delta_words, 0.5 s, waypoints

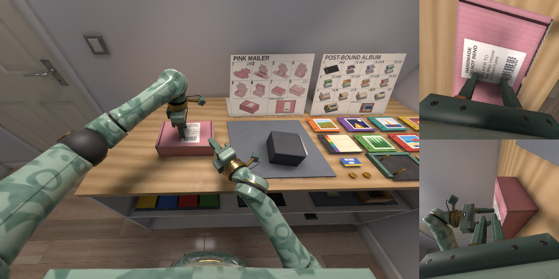R 10 391 329, -49 10 86, 24 97 2, 12. L -111 419 419, 0 100 1, 1 1 -100, 48. Base. Head 0 49. Camera 1354, 0 75 66, 100 0 0

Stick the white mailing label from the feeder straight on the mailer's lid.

R right 43 up 34 away 8 open 36 L right 20 up 10 away 17 tipnear 1 B500500500
